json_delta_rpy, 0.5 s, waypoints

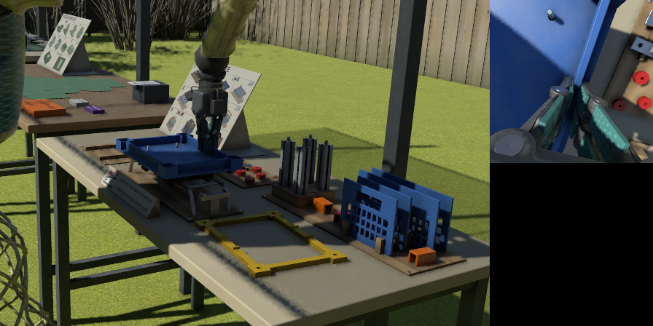R 661 -11 118, -2 -1 -100, 100 6 -2, 8. Base. Camera -112 -1554 562, 48 83 -27, 87 -49 5

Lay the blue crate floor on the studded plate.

{"arm": {"position": {"x": 0.4, "y": -0.3, "z": -0.3}, "rotation": {"roll": -0.1, "pitch": -0.5, "yaw": 0.0}, "grip": 0.18}, "base": {"forward": 0.2, "left": 0.0, "turn_left": 0.0}}
